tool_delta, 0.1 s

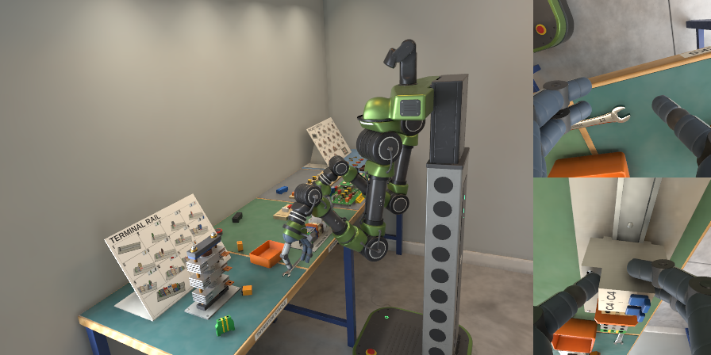R 161 709 1593, -16 94 -31, 95 6 -32, 31, tips 0 -26 144, 12 13 143, -12 31 146. L 37 698 1195, 0 100 0, -78 0 -62, 53, tips 0 35 146, 12 -34 147, -12 -35 146. Base. Camera 779, -3 31 95, 99 10 0

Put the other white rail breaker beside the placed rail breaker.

R499502496499501500507t500496500i500506500m500504500 L499500500500500500499t500500500i500501500m500500500 B500500500
